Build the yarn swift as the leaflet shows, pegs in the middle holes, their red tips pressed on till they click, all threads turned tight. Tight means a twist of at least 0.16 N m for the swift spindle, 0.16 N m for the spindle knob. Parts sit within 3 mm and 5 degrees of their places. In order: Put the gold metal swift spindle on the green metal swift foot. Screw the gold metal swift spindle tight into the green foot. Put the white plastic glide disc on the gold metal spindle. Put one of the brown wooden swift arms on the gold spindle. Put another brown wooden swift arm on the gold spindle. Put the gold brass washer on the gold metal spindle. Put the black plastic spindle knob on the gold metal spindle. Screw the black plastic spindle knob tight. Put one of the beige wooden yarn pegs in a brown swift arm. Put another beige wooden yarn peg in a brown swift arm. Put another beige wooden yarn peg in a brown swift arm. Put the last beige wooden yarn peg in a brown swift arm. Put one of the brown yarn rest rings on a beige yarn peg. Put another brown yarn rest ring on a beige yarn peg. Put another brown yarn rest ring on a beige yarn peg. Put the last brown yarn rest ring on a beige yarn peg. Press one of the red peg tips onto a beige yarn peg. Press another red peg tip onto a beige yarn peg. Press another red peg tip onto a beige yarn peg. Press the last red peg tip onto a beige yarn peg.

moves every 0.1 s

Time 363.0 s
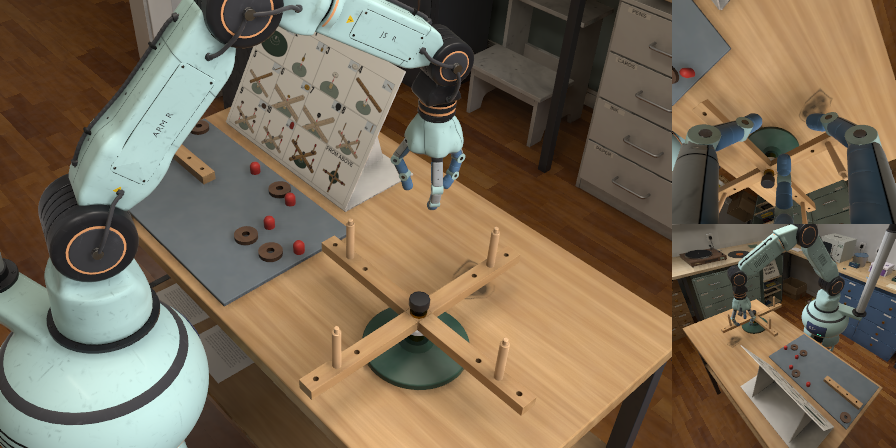C541 R536711524499600498589500455058t500463647i532519646m468519646e469610491

R448515540501511501500
R448515540500511501500
R448515541500511500500
R449515540501511500500
R449515540501511500500
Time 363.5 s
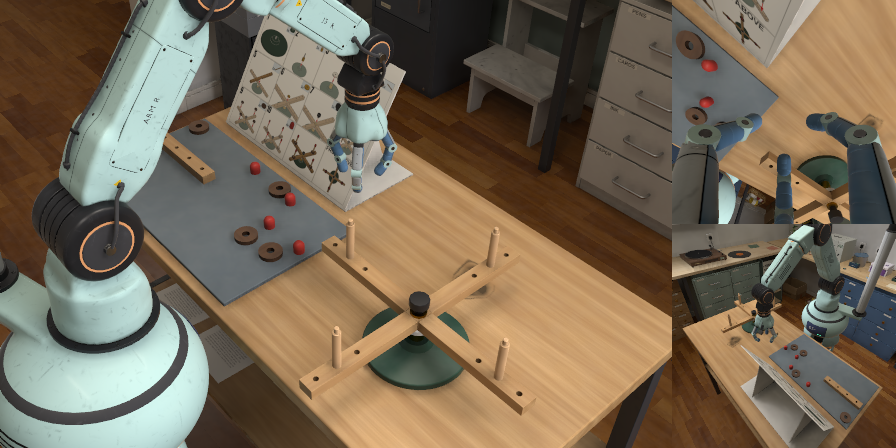C541 R510719544499600499579500439058t500463647i532519646m468519646e456606500

R449515540501511500500
R448515540501511500500
R449516540500511500500
R450519539500511501500
R454523536501510501500
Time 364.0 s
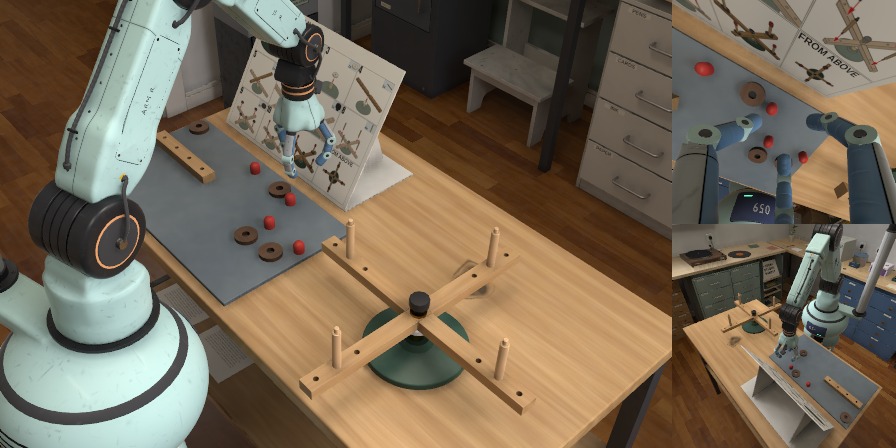C541 R480729567499600499563499423058t500463647i532519646m468519646e447608512

R465526528501508500500
R475527519501507500500
R487521510501505500500
R495513504
R499507501
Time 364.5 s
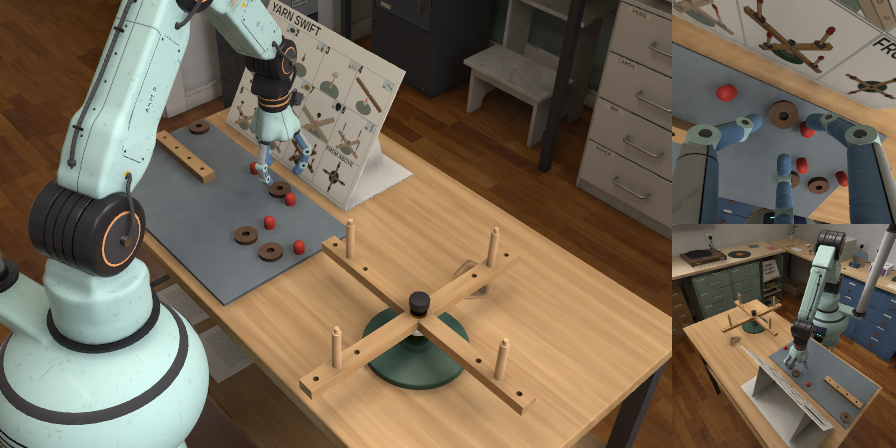C541 R470740575500600500556500417058t500463647i532519646m468519646e444614521

R500503500
hold
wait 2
R501500500500501500500
hold
hold
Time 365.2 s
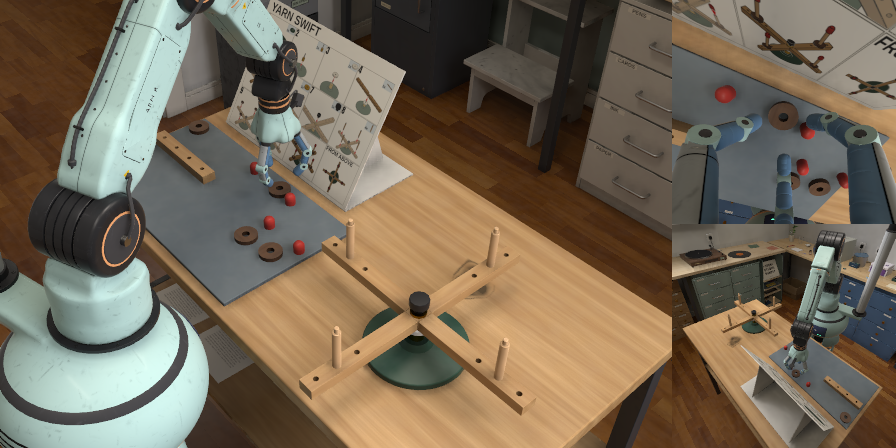C541 R470741575500600500555500417058t500463647i532519646m468519646e445615521

hold
R500506501
R500513501501500501500
R500520501
R501523501
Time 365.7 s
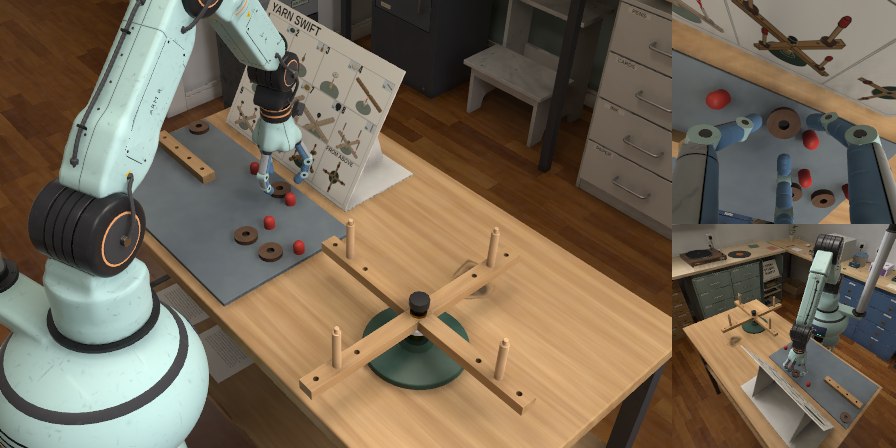C541 R470747575499600501555501417058t500463647i532519646m468519646e446618524

R500520501
R500512500
R500506500
hold
Ri501500501
Rm500500501
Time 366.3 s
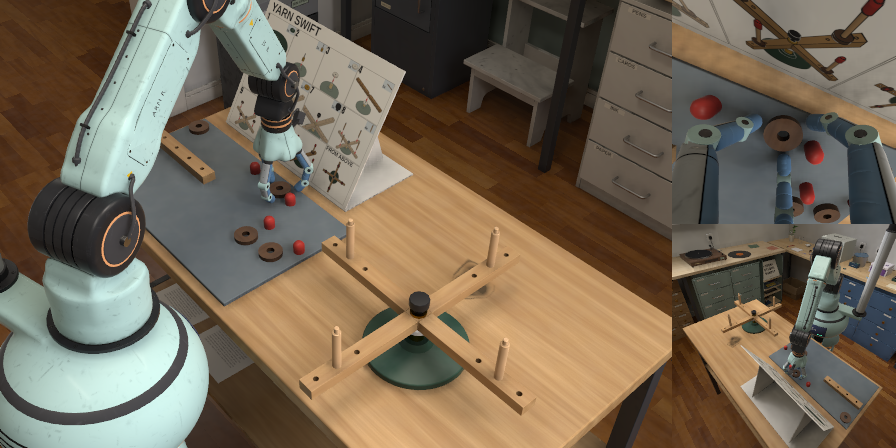C541 R470751575499600501555501417057t500463647i531518646m468518646e448621526

Rt500506500i496498501m504498501
Rt500502499i500499500m501499500
Rt500505499i494496499m506496499
Rt500507498i490494497m510494497
Ri490495498
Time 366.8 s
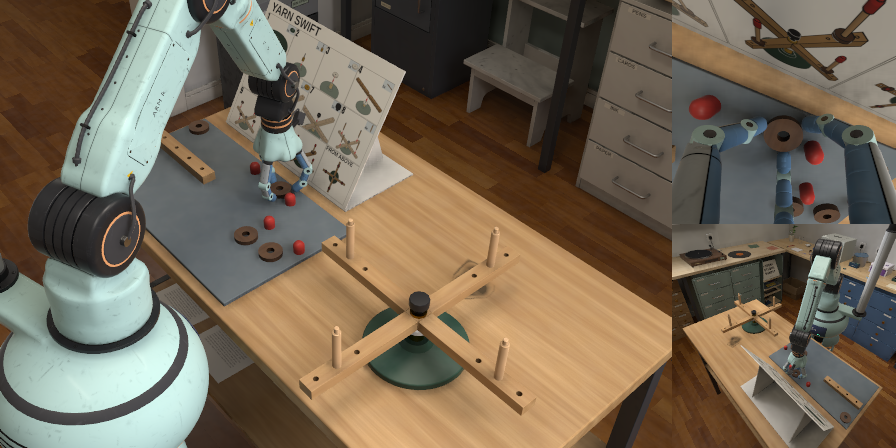C541 R470752575499600501555501417042t500471645i525514645m474514645e448621526

Rt500505499i493496499m507496499
Rt500504499i495497499m505498499
Rt500504499
Rm505498499
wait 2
R500494500
R501485499
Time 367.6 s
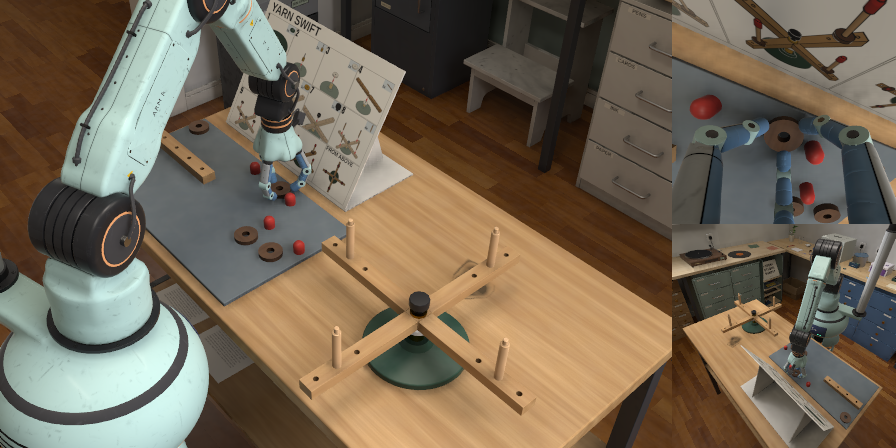C541 R470751575499600501555501417040t500472645i524514645m475514645e447621526

R509473493501499500500
R519465485500498500500i495498499
R531465474500497500500
R541468467500496500500m505497498
R546473464499495500500
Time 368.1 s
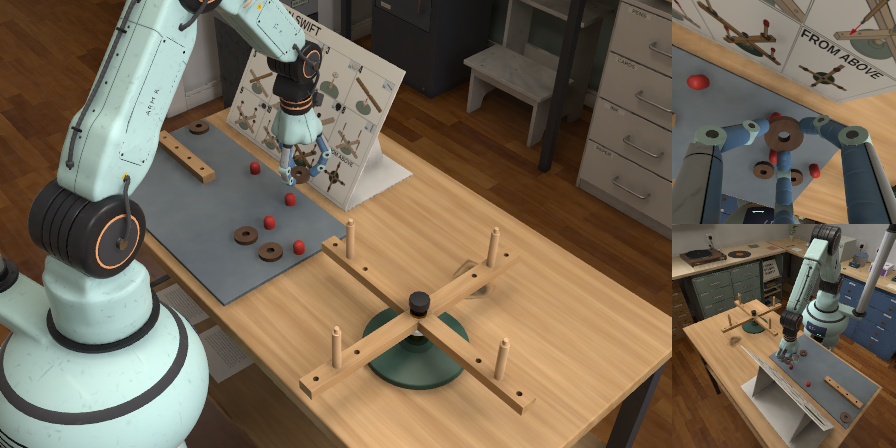C541 R483734565499600502559502419040t500472645i524514645m475514645e449610513

R548477462499495500500
R549479462499494500500
R548479462499493500500
R548480462499493500500
R549480462499493499500
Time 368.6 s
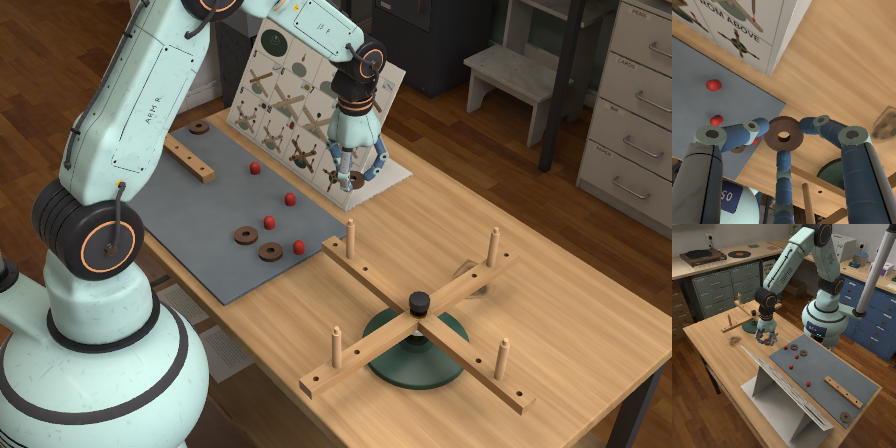C541 R507723546498600501567502426040t500472645i524514645m475514645e457607500

R549479462499493499500
R549479462499493500500
R548480462499493500500
R548480462499494499500
R548480462500494499500
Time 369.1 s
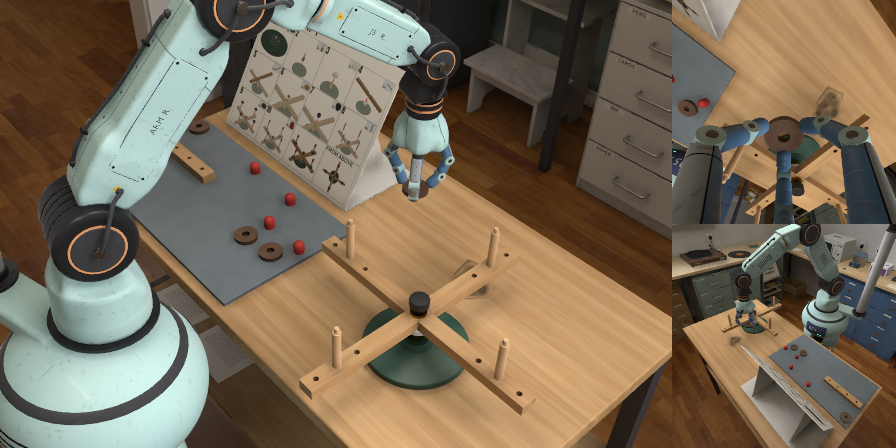C541 R537710523499600500577501436040t500472645i524514645m476514645e467609491

R548481462500493500500
R548484462499493499500
R546489464499494499500
R537499471500495499500
R527508479500496499500
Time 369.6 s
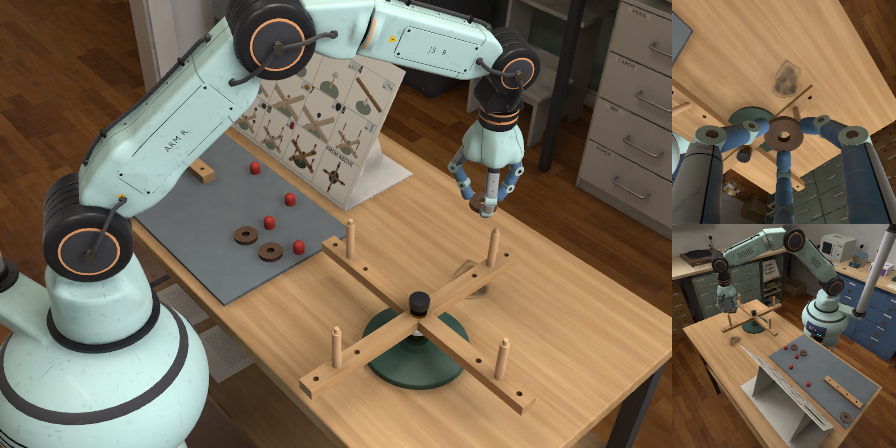C541 R561703504499600500584501446040t500472645i524514645m475514645e481619483

R516512488
R506511495499499500500
R501506499
R500503500
R500501500500500499500
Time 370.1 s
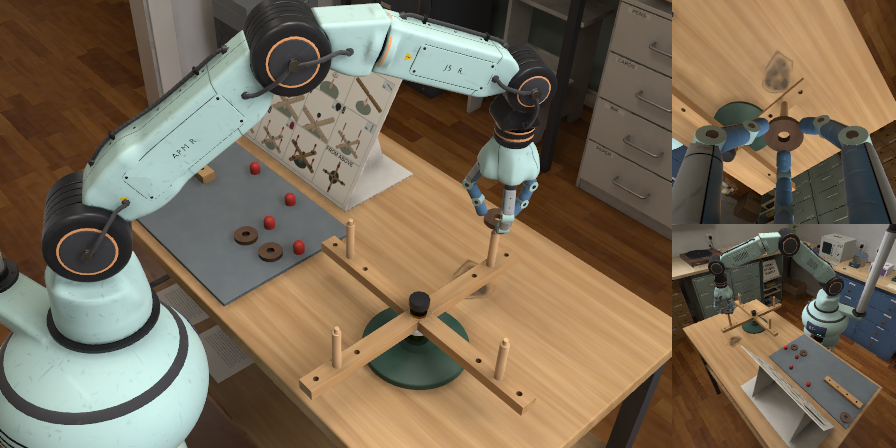C541 R566708501499600499585501448040t500472645i524514645m475514645e485623482

hold
hold
hold
hold
R500505501t500503500i494497498
R499510501
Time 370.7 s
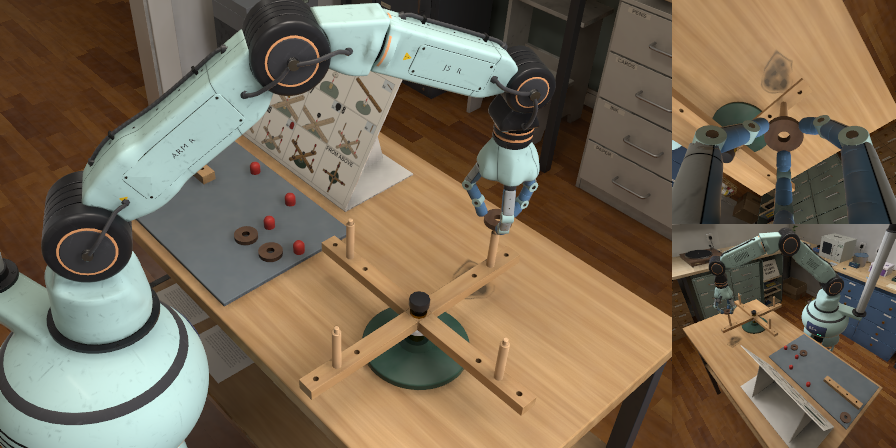C541 R566708501500600500585500448040t500472645i524514645m475514645e485623482

R499512501
R500512500m506498498
R500510500
R500508500
R500506500
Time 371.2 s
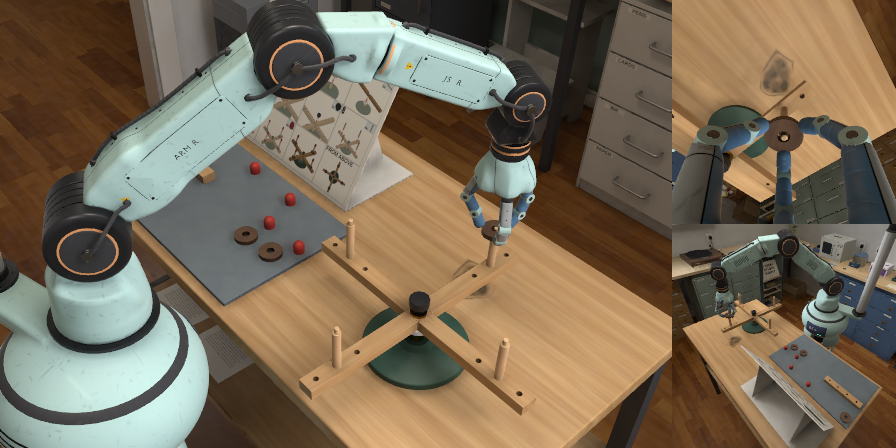C541 R566714501500600500585500448039t500472646i524514645m476514645e486624483

R500505500
R500503500
hold
hold
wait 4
R500507500
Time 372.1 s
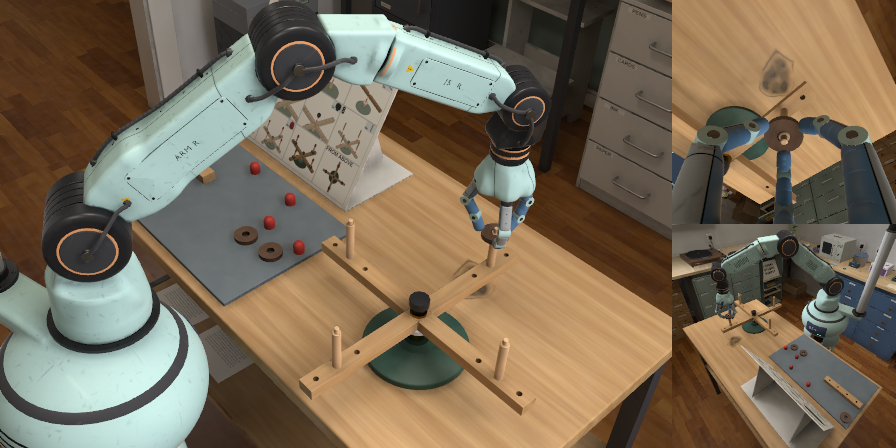C541 R566716501500600500585500448039t500472646i524514645m476514645e486625483

R500514500m505497498
R500521500
R500525500
R500526500
R500524500
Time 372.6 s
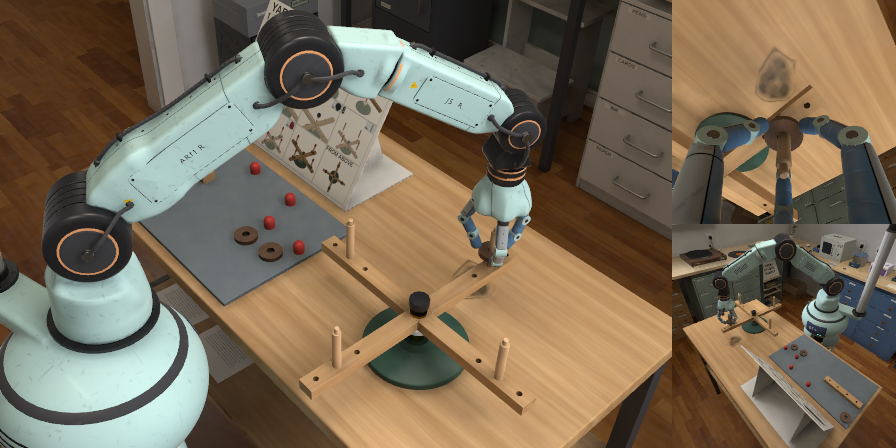C541 R566726501500600500585500448039t500472646i524514645m475513645e489629483

R500518500t500504499m505498499
R500511500
hold
Rm506497498
hold
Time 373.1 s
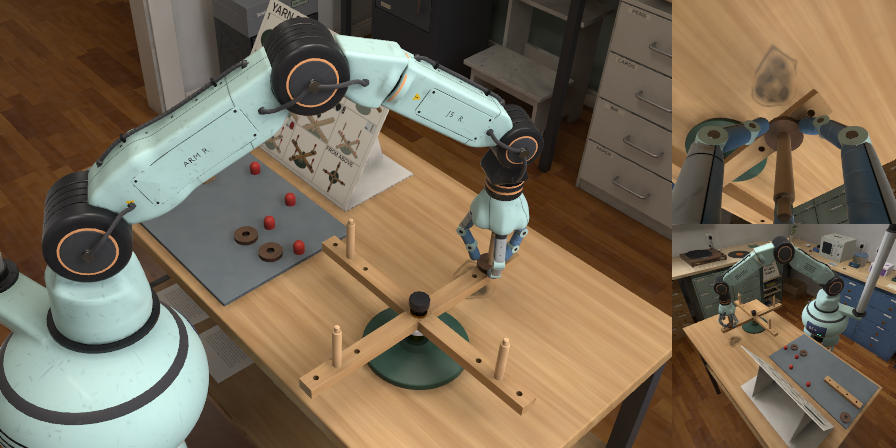C541 R566732501500600500585500448039t500472646i524514645m475514646e490631484

hold
Rt500503499i496498499m504498499
Rt500501500i499499500m501499500
Rt500499500i501501500m499501500
Rt500497500i503502500m497502500
Rt500495500i504502500m496503500
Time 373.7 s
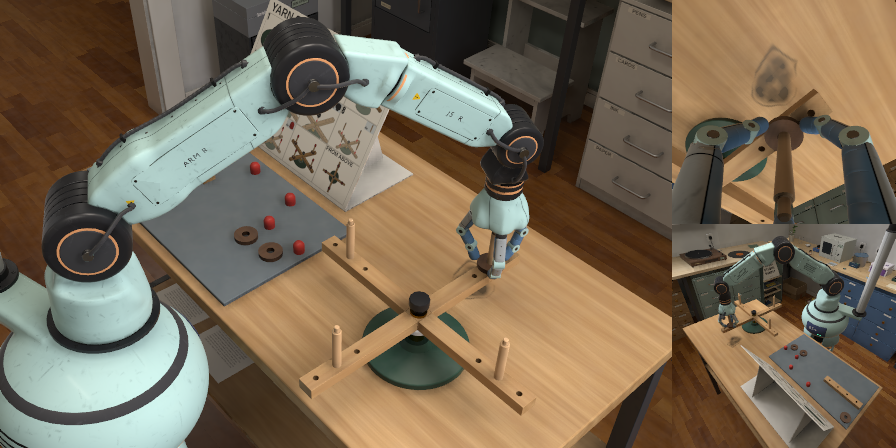C541 R566732501500600500585500448043t500471646i525515646m474515646e490631484

Rt500492500i506503500m494504500
Ri505503501m496502501
Ri504502501m497501501
hold
hold
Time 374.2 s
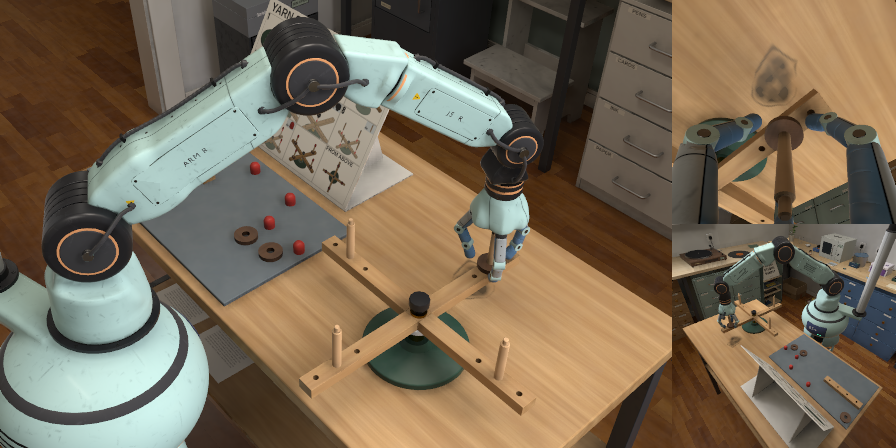C541 R566732501500600500585500448057t500463646i531518646m468518647e490631484

R500493500i501501500
R500483500
R500468500
R499458501m500501500
R497456503
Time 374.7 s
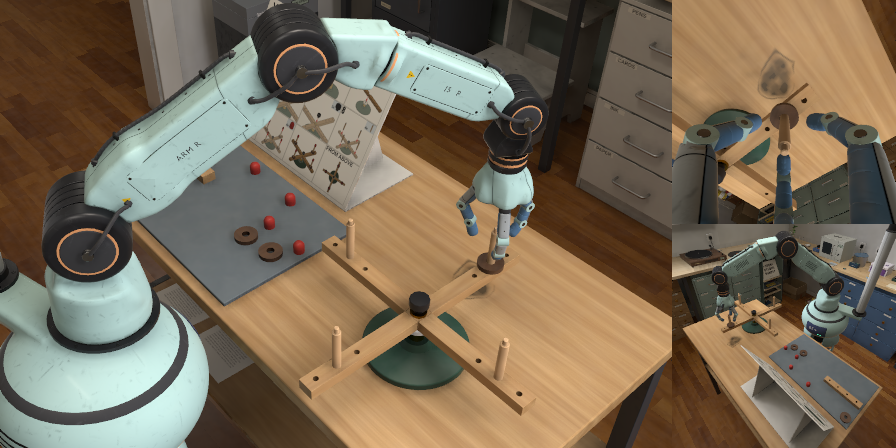C541 R565717501500600500585500448058t500463646i532519646m468518647e487626483

R493462507500499501500
R481473518500498501500
R468484530500498500500
R457494539500497500500
R452502544500495501500
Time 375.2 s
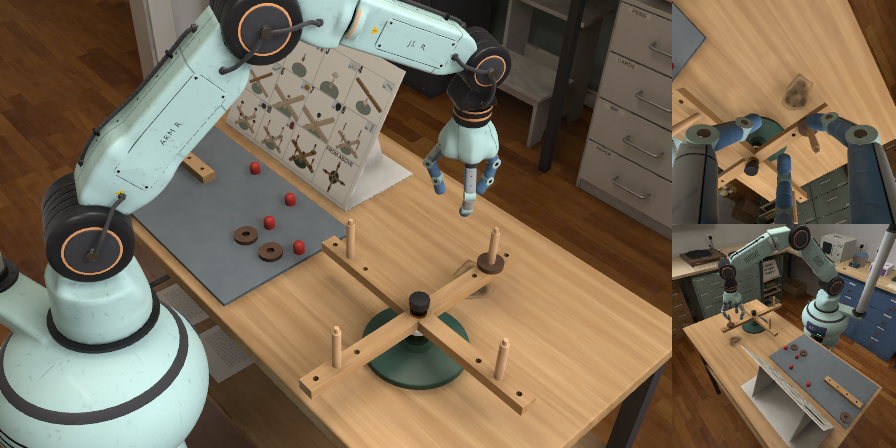C541 R549707516500600500588500452058t500463646i532519646m468519647e475614487

R451507546500494501500
R452508545500493500500
R452508544500492500500
R451509545500491501500
R451509546501491501500
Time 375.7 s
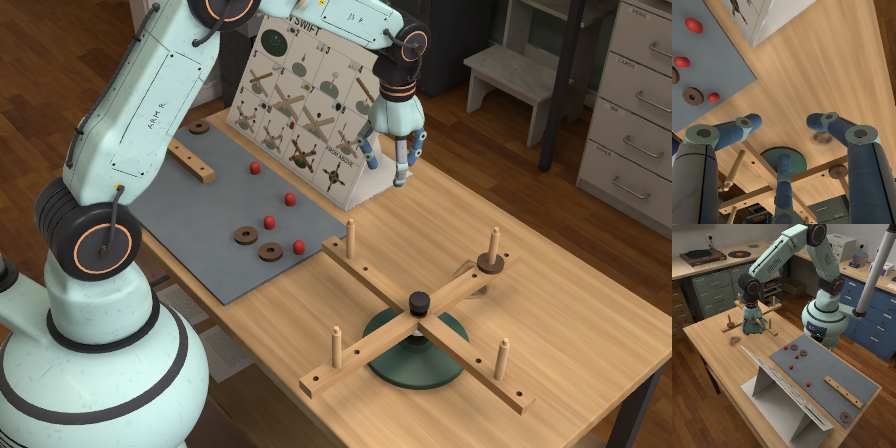C541 R522712541500600499594500466058t500463646i532519646m468519647e461608497

R451509546501491501500
R452509544500490501500
R451509545500490501500
R451509546501491501500
R452509545501491500500
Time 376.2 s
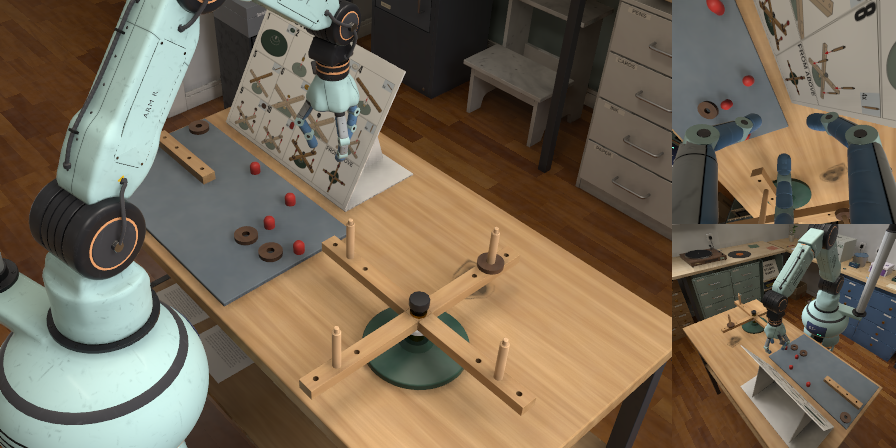C541 R495717565500600499599500483058t500463646i532519646m468519647e451607507

R451510545501491500500
R451510546501491501500
R452509546500490501500
R452509545500490501500
R451509545501491500500
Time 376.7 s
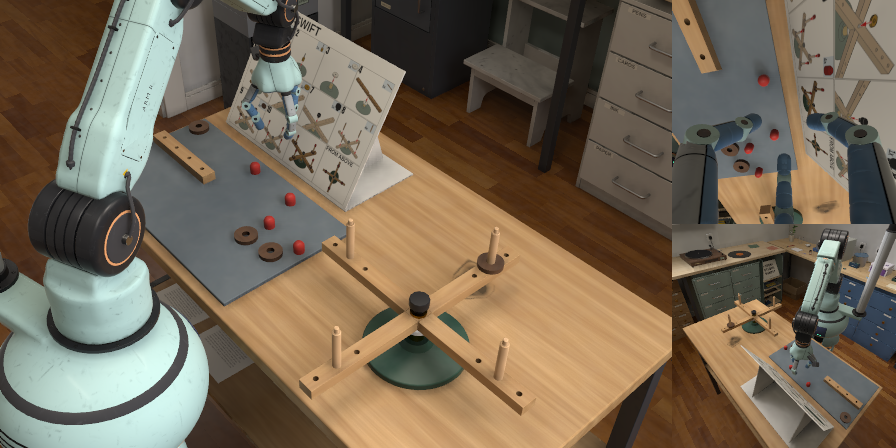C541 R468722590500600499600500501058t500463646i532519646m468519647e442613521

R452509545501491500500
R452509545501491501500
R452510546501491501500
R452510546501491500500
R452511545501492500500
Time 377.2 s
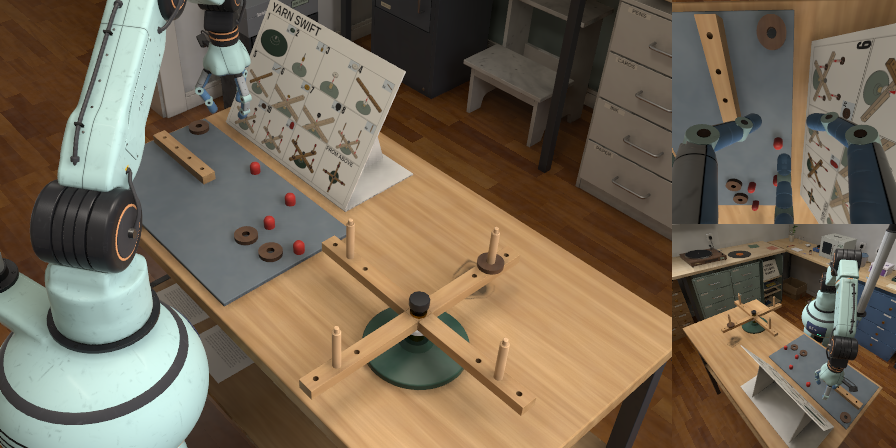C541 R441727615500600499598500518058t500463646i532519646m468519647e430626537

R453514543501493501500
R457518540501493501500
R466522532501495500500
R477524523501496500500
R487520513
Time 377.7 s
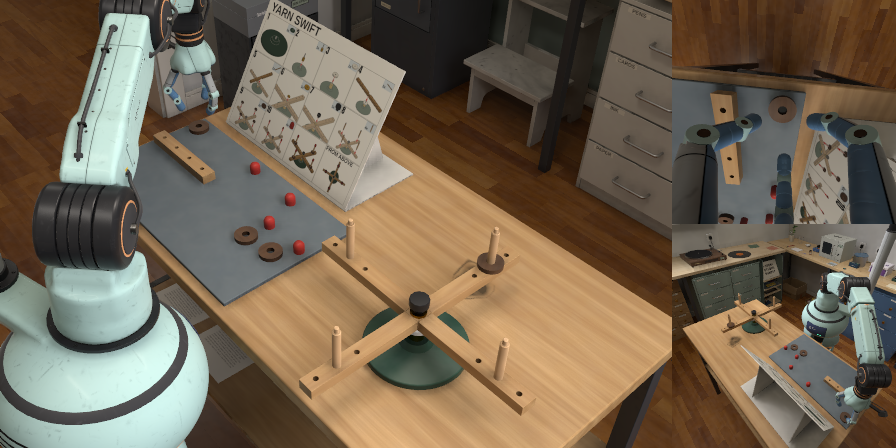C541 R422738632500600499596500528058t500463646i532519646m468519647e420647550

R496513505501499500500
R500507501
hold
R500501500
hold
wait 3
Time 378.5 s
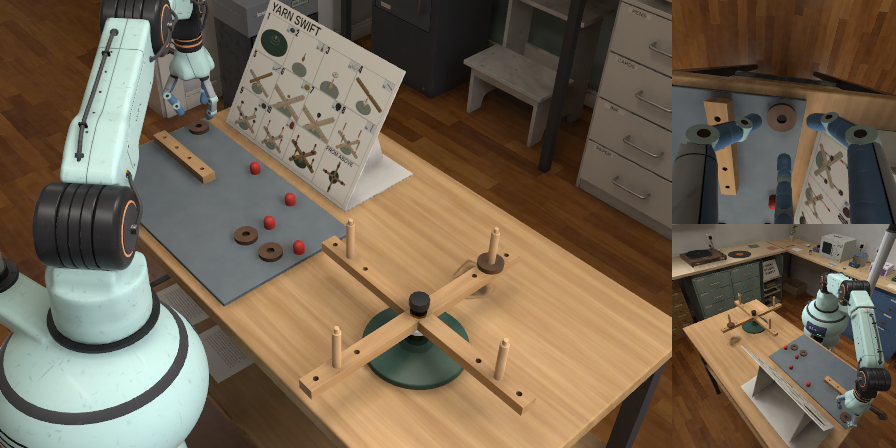C541 R421741633500600500596500529058t500463646i532519646m468519647e420650551

R499506499500500501500
R499513498
R499520498
R499523499
R499520499
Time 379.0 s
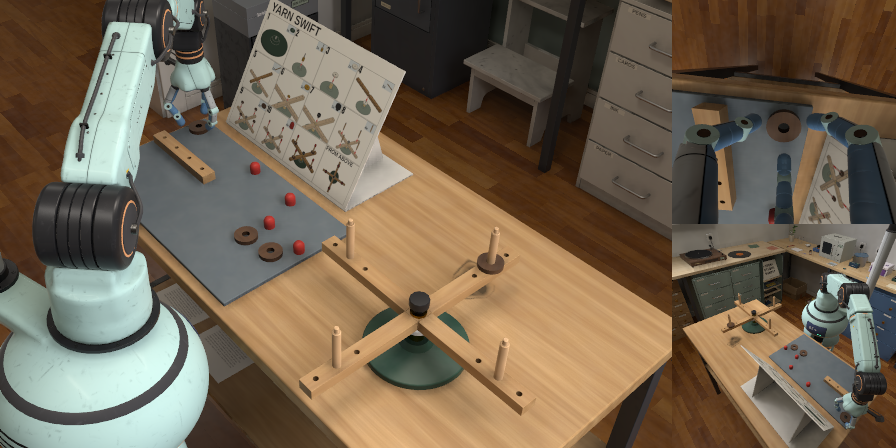C541 R421748632499600499596501529058t500463646i532519646m468519647e420653552

R500512500
R500505500
hold
hold
Rt500511500i490494500m510494500
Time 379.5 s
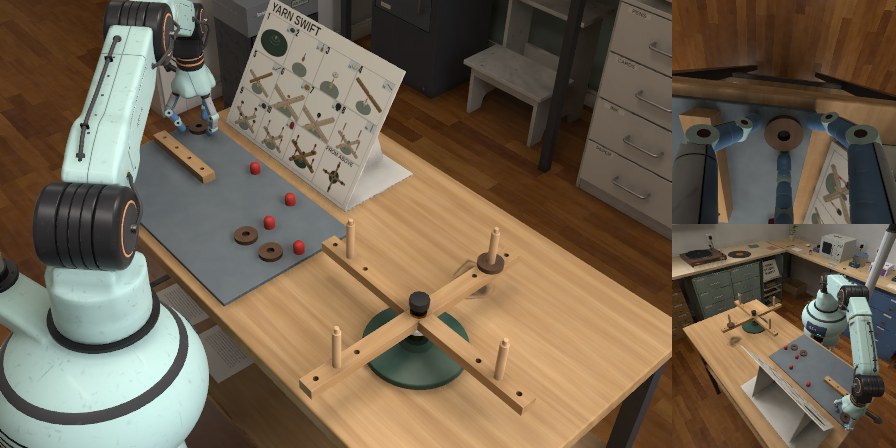C541 R421751632500600500596500528058t500463646i532519646m468519647e420655553

Rt500502500i497498500m504498499
Rt500506499i492495498m509495498
Rt500506498i491495497m510494497
R500502499
hold
Rt500505499i495497499
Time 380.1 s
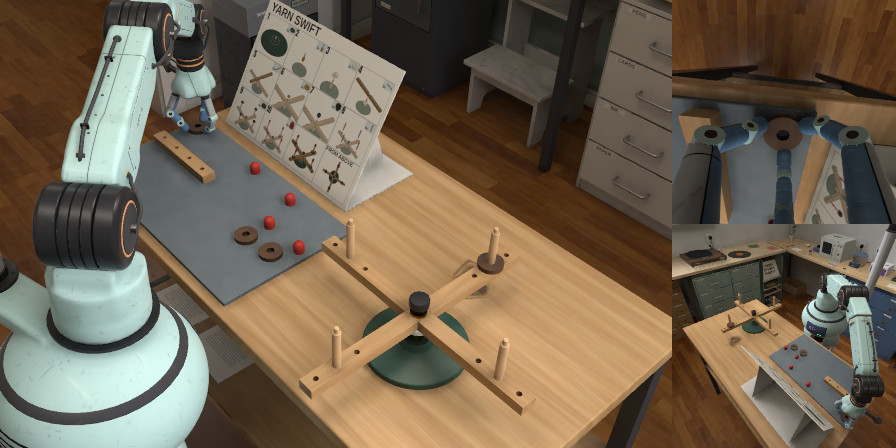C541 R421751632499600500596501529039t500471646i524514645m477513645e420655553

hold
hold
R500494500
R502486498
R507474490500499500500
R514466479500498500500
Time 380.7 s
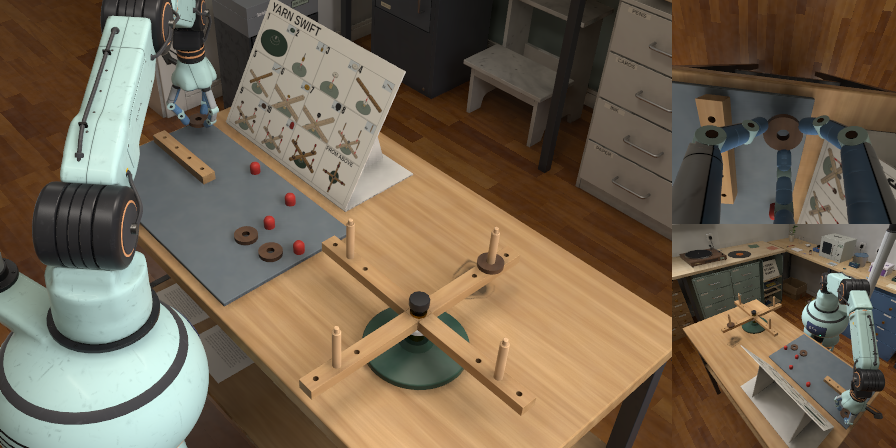C541 R423743629499600500596501530039t500471646i524514645m477513645e420649551

R523466466500497500500
R530471455499496501500
R534475449499494501500
R534480448499493500500
R535482448499492499500
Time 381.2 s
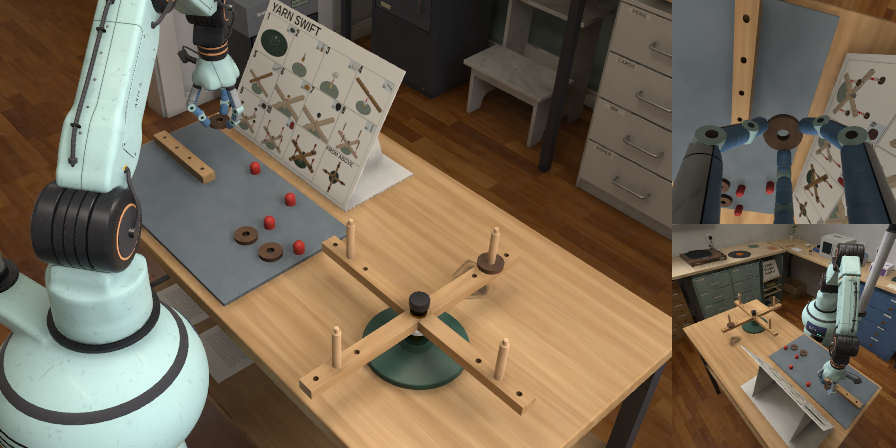C541 R438731607499600500593501538039t500471646i524514645m477513645e428622534

R535483447499491500500
R535483446499491500500
R535483447499491500500
R536482448499490500500
R536483447499490499500
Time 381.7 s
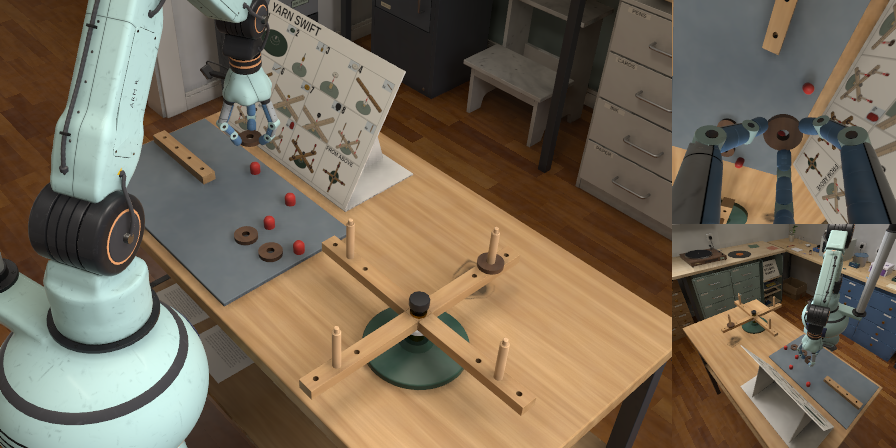C541 R460720575499600501584500555039t500471646i524514645m477513645e435605513

R535483448499491499500
R535483447498491500500
R536483447498491500500
R536483448499490500500
R536482447499490499500
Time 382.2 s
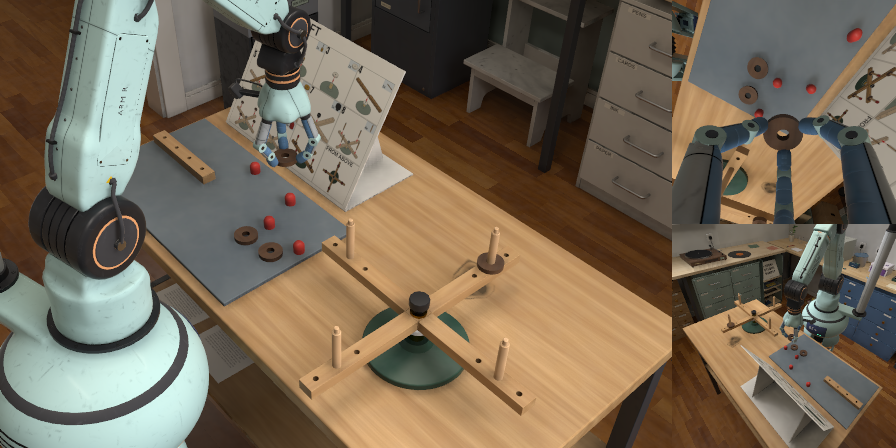C541 R477712549499600500574501567039t500471646i524514645m477513645e437596494

R536483446499491499500i495496498
R535483447499491500500
R536484448499491500500
R535488449499492499500
R534492451499492499500
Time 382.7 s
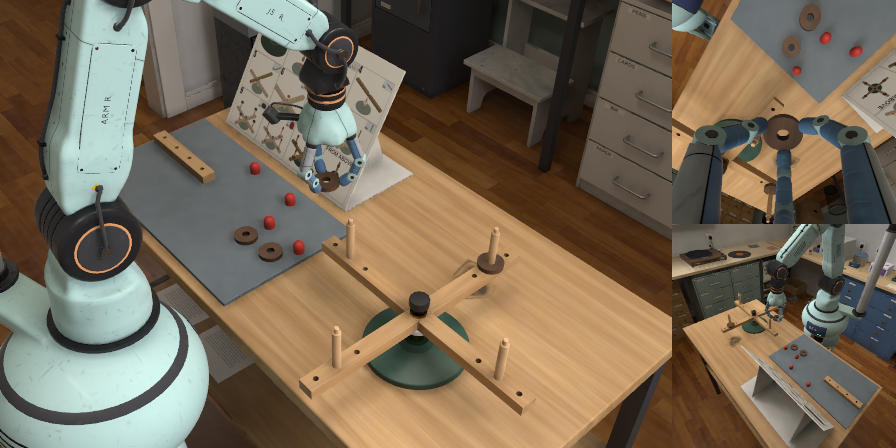C541 R498703517500600500560500580039t500471646i524514645m477513645e436592481

R528501459499494500500
R521510470499496500500
R513513483499497499500
R506510493499498499500
R501506498
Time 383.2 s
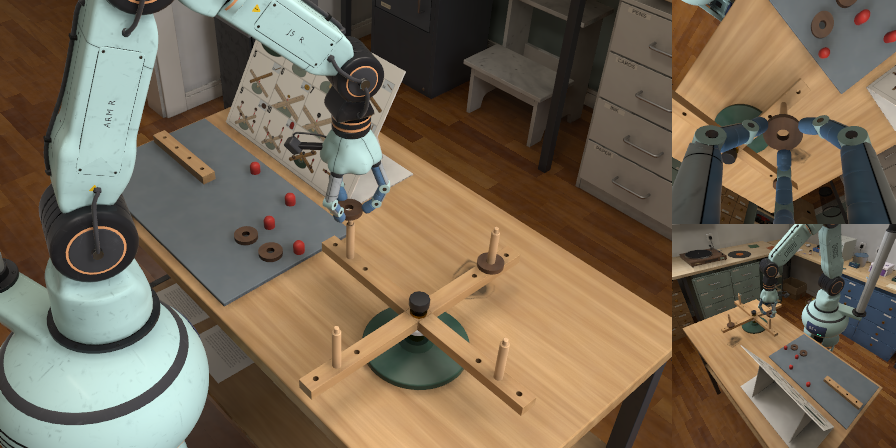C541 R506707506500600500555500583039t500471646i524514645m477513645e441593479

R500503500
Ri495496498m504496499
R501501500
hold
R500500500
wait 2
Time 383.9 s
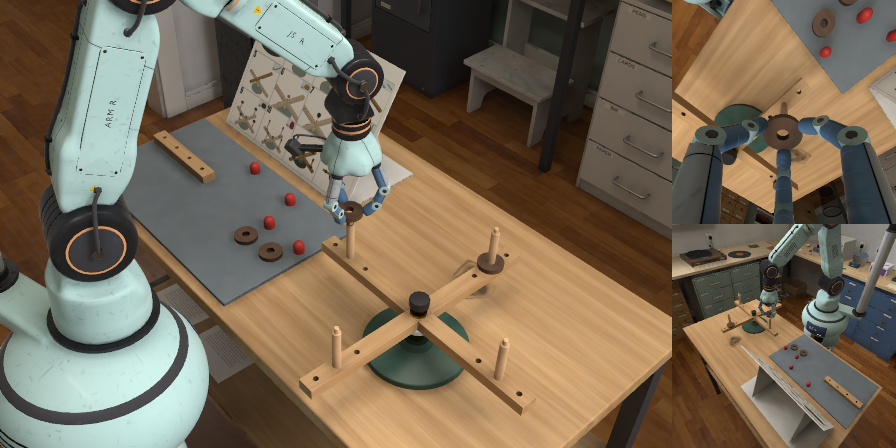C541 R506708506500600499555500583039t500471646i524514645m477513646e442593479

R501504500
R502509500
R501512500
R500512500
R500510500
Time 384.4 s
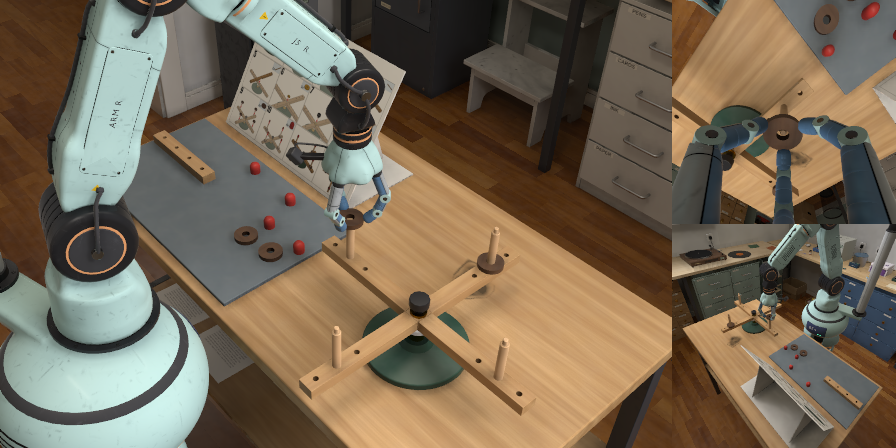C541 R506712506500600499555501583039t500471646i524514645m477513646e445595480

R500507500
R500506500
R500505500
hold
R500501500
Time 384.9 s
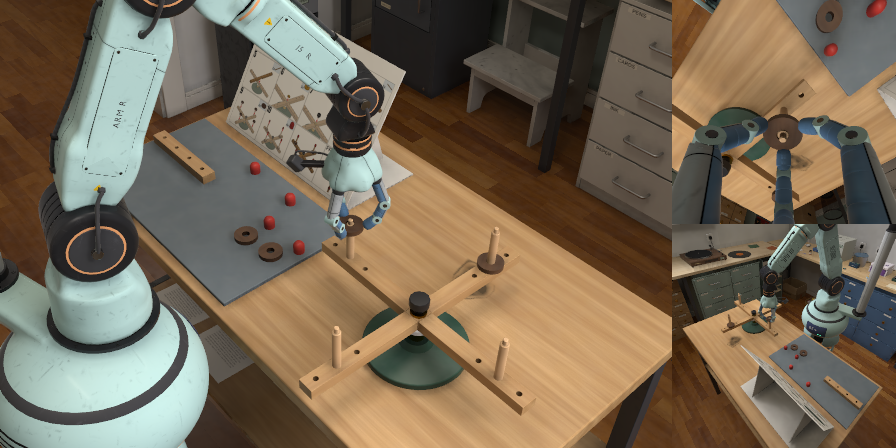C541 R506716506500600499555500583039t500471646i524514645m477513646e447595481

Ri496495499
hold
hold
hold
hold
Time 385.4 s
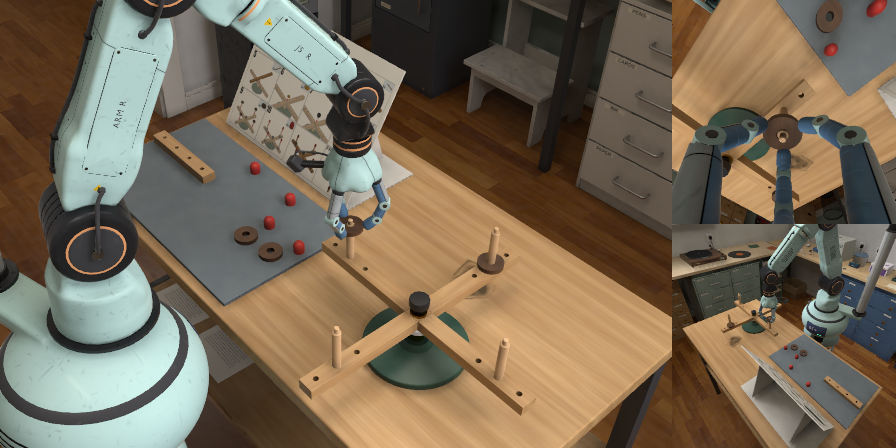C541 R506716506500600499555500583039t500471646i524513646m477513646e447595481

R500506500
R500513500
R500521500
R500526500
R500526500
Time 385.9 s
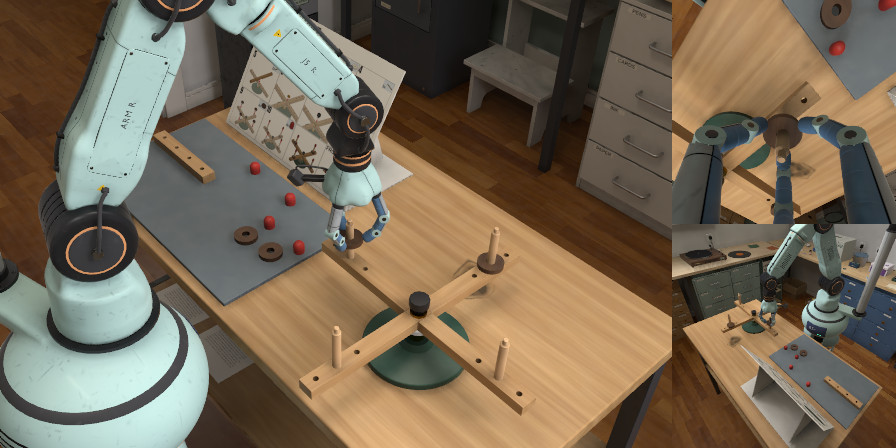C541 R506724506500600499555501583039t500471646i524513646m477513646e452598484

R500523500
R499517500
R499511500
R500505500
hold
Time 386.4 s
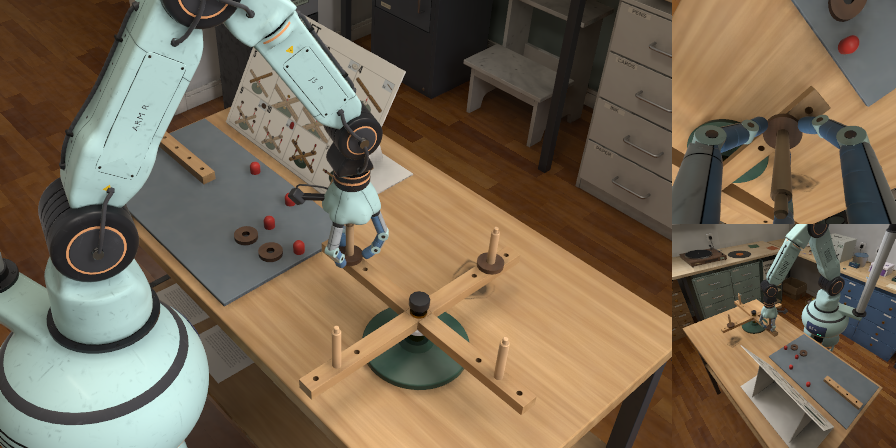C541 R506733506500600499555501583039t500471646i524513646m477513646e457601486

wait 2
Rt500502499i497498499m502498499
Rt500501500i499500500m501500500
Rt500498500i502501500m498501500
Rt500496500i504502500m496502500
Rt500493500i507504500m492504500
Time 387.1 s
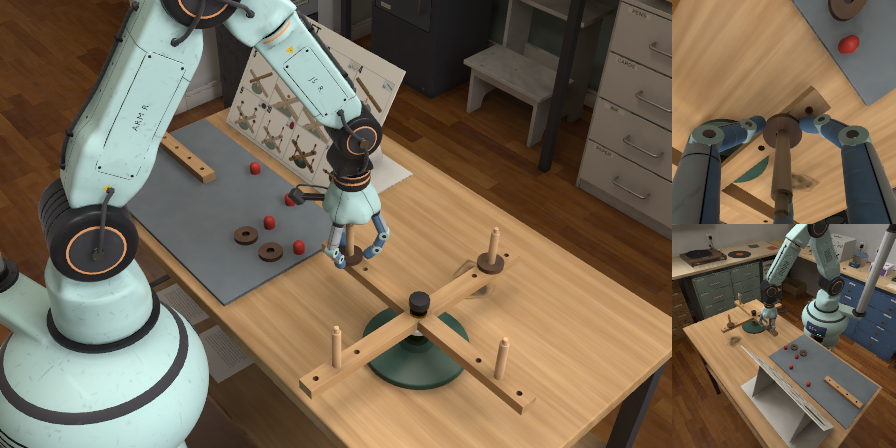C541 R506732506500600499555500583045t500467646i526514646m474514646e457601486

Rt500495500m493504500
Ri504503500
hold
hold
Rm500501501
Ri501501501
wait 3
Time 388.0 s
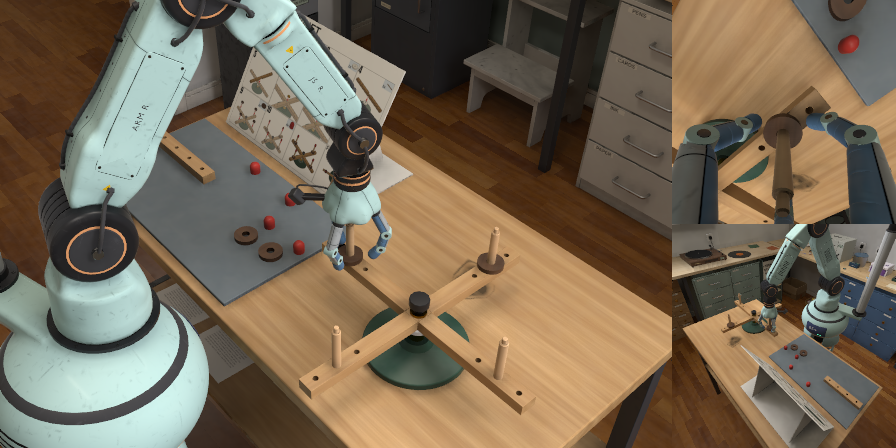C541 R506732506500600499555500583058t500463646i532519647m468519647e457601486

R500493500
R500484500
R500471500
R500461500
R499459501
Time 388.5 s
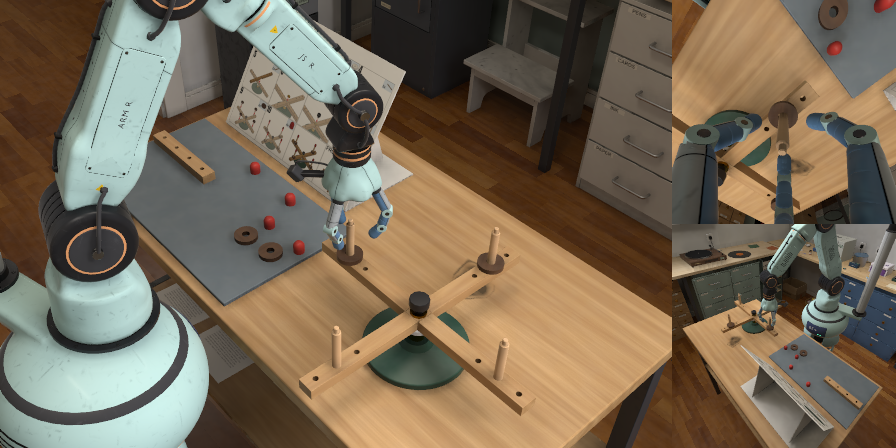C541 R506720506500600500555500583058t500463646i532519647m468519647e449597483

R496464503
R485475510
R474487518
R462501525
R454511531
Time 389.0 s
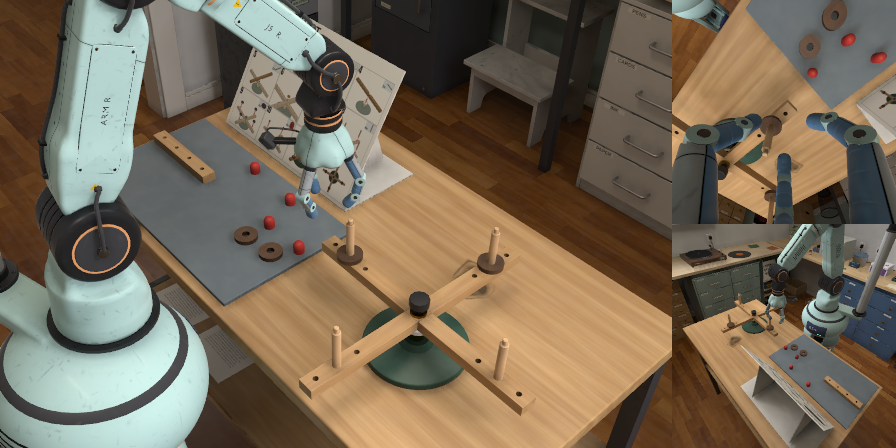C541 R495710513501600499555500583058t500463646i532519647m468519647e437592480

R450517533
R450521533
R451525532
R452528531
R457533529
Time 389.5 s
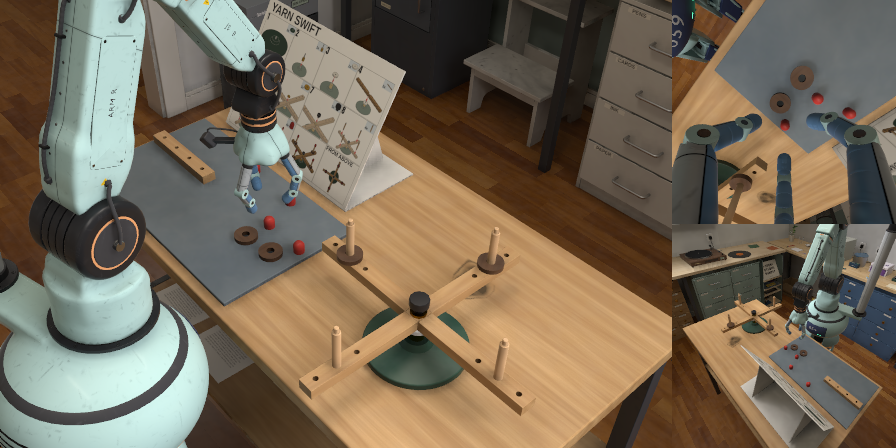C541 R466723532501600499555501583058t500463646i532519647m468519647e433593488

R463536525
R473536518
R483533510
R492524504
R498513502
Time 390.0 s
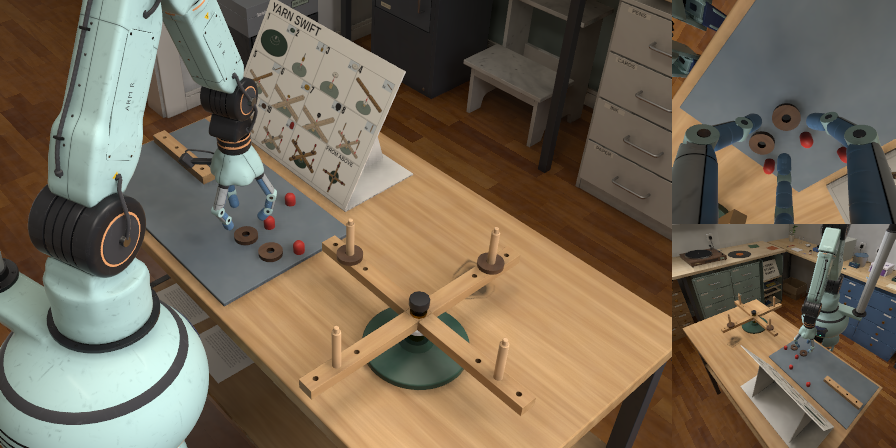C541 R455739539500600499555501583058t500463646i532519647m468519647e437600503

R500507500
R500503500
hold
hold
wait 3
R501506501
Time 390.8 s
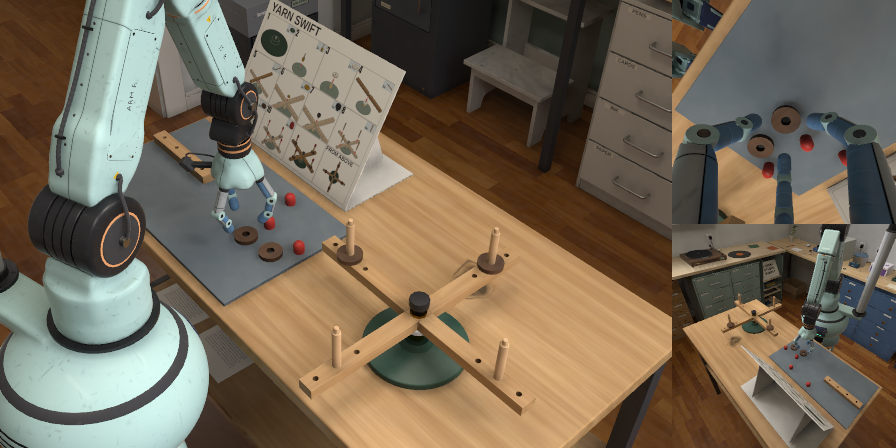C541 R455741539500600500555500583058t500463646i532519647m468519647e438601505

R502513502499499500500
R503520502
R502524501500500500500
R501520500
R500512499
